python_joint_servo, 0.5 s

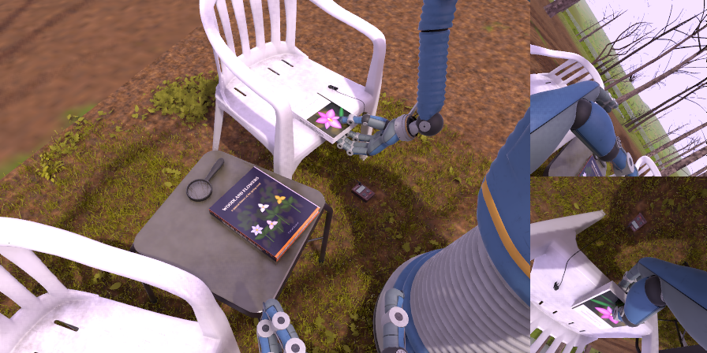R joints 1 69 91 99 -36 73 156, 218 -725 449, 73 -68 -3, -2 2 -100, 29, tips 25 59 197, 37 114 199, 7 114 200, -23 113 195. L joints 94 46 40 105 82 -50 -92, 614 67 907, -13 -99 6, -99 12 -3, 154, tips 26 17 196, 37 -167 199, 7 -168 200, -22 -169 194. Torso joints 174. Camera 761 246 1483, -15 -61 -78, -97 24 0
right.servo_j([0.010, 1.209, 1.589, 1.731, -0.623, 1.277, 2.730])
right.gripper.move(0.029)
right.move_thumb(0.025, 0.059, 0.197)
right.move_index(0.037, 0.114, 0.199)
right.move_middle(0.007, 0.114, 0.200)
right.move_ring(-0.023, 0.113, 0.195)
left.servo_j([1.640, 0.800, 0.696, 1.838, 1.431, -0.879, -1.614])
left.gripper.move(0.154)
left.move_thumb(0.026, 0.017, 0.196)
left.move_index(0.037, -0.167, 0.199)
left.move_middle(0.007, -0.168, 0.200)
left.move_ring(-0.022, -0.169, 0.194)
torso.move(0.174)

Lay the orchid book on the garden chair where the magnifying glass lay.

right.servo_j([0.011, 1.212, 1.588, 1.734, -0.624, 1.271, 2.732])
right.gripper.move(0.053)
right.move_thumb(0.026, 0.038, 0.198)
right.move_index(0.037, 0.117, 0.200)
right.move_middle(0.007, 0.115, 0.199)
right.move_ring(-0.022, 0.113, 0.194)
